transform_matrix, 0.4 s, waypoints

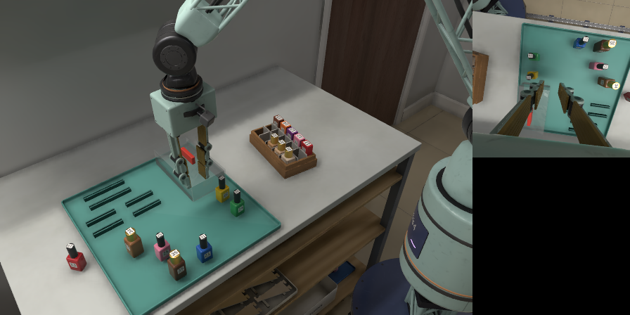R 745 84 133, -2 -2 -100, 70 71 -3, 42. Base. Camera 528 831 827, 11 -76 -64, -99 -13 -2
matrix: -0.711 0.703 -0.015 0.745 0.703 0.710 -0.020 0.084 -0.004 -0.025 -1.000 0.133; gripper: 0.042
base: 0.000 0.000 0.000

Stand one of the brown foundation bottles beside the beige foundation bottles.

matrix: -0.774 0.634 0.004 0.847 0.634 0.774 0.002 0.215 -0.002 0.004 -1.000 0.128
